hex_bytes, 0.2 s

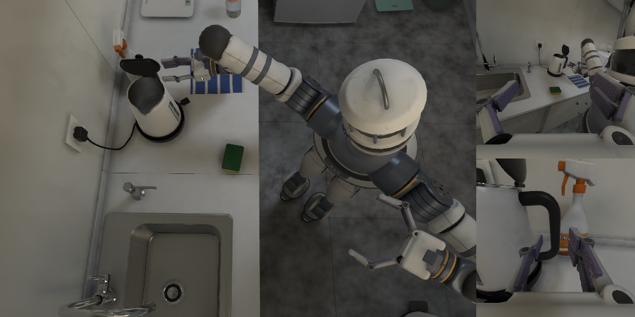R -251 970 633, -99 9 -6, -6 -4 100, 46. L 267 702 78, -82 20 53, 48 -25 84, 120. Camera 1104, -1 95 31, 100 1 0

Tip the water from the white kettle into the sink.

8017FE9217E38008069CC800800800800800800000
